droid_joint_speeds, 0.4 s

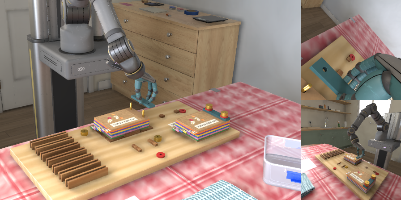R joints 18 45 12 92 -146 -56 57, 486 35 107, 0 0 -100, -2 100 0, 19, tips 13 23 104, 19 54 106, 4 55 106. Torso joints 564. Base. Camera 1417 -648 600, -73 56 -39, 59 81 4

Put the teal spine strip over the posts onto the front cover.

[0.02, 0.03, -0.02, -0.03, 0.03, -0.05, -0.06, 0.95, 0.000, 0.000, 0.000, 0.000, 0.000, 0.000, 0.000, 0.000, 0.000, -0.001, 0.000, 0.000, 0.000]
